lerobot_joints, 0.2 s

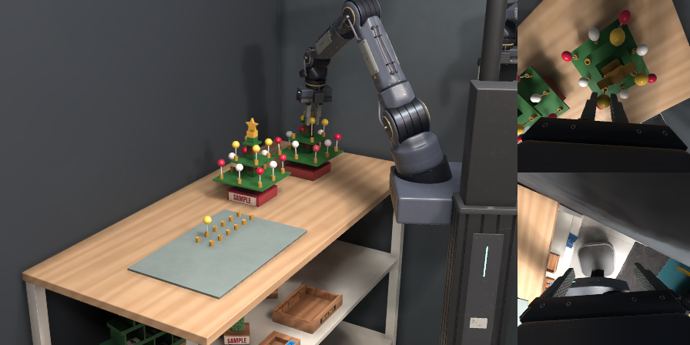R joints -24 9 5 104 -18 79 35, 358 -119 360, 0 0 -100, 0 -100 0, 110. L joints 15 21 -21 94 -13 51 -4, 412 476 207, 4 6 -100, 40 -92 -4, 23. Torso joints 573. Base. Camera -2098 464 962, 93 7 -35, 8 -100 0
{"right_j1.pos": -24.4, "right_j2.pos": 8.8, "right_j3.pos": 5.4, "right_j4.pos": 103.5, "right_j5.pos": -18.5, "right_j6.pos": 78.7, "right_j7.pos": 35.2, "right_grip.pos": 100, "left_j1.pos": 14.9, "left_j2.pos": 20.9, "left_j3.pos": -21.5, "left_j4.pos": 94.4, "left_j5.pos": -13.1, "left_j6.pos": 51.3, "left_j7.pos": -4.3, "left_grip.pos": 21, "t1.pos": 572.8, "forward.pos": 0.0, "left.pos": 0.0, "turn_left.pos": 0.0}

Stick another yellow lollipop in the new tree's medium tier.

{"right_j1.pos": -24.4, "right_j2.pos": 8.8, "right_j3.pos": 5.4, "right_j4.pos": 103.5, "right_j5.pos": -18.5, "right_j6.pos": 78.7, "right_j7.pos": 35.2, "right_grip.pos": 100, "left_j1.pos": 14.8, "left_j2.pos": 21.4, "left_j3.pos": -21.5, "left_j4.pos": 94.6, "left_j5.pos": -13.1, "left_j6.pos": 50.9, "left_j7.pos": -4.0, "left_grip.pos": 20, "t1.pos": 572.8, "forward.pos": 0.0, "left.pos": 0.0, "turn_left.pos": 0.0}
